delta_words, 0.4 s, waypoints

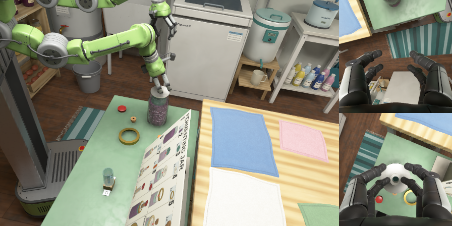R 41 598 840, 39 91 10, 25 0 -97, 38, tips 18 -27 147, 18 27 147, -18 20 147, -18 -21 146. L 25 474 1073, 24 97 -6, -89 24 40, 60, tips 18 38 147, 18 -37 146, -18 -37 146, -18 37 146. Base. Camera 802, 7 66 74, 99 -11 0

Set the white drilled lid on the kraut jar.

R left 1 down 5 tipaway 0 open 1t500500500i500500500m500489496r500511497 L left 1 up 1 open 1i500500500m500500500r500500500 B500500500
